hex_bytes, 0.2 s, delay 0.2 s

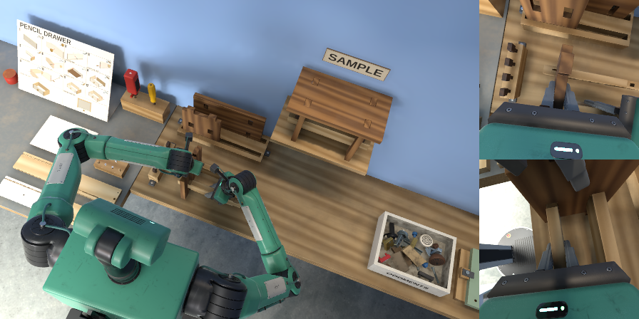R 20 1466 647, -51 84 19, 36 0 93, 22. L -52 1406 724, 15 90 40, 94 0 -35, 18. Base. Camera 1541, 8 88 47, 100 -9 0

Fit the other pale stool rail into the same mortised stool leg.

800800800800800800FFF8008057FF800800800FFF800800800
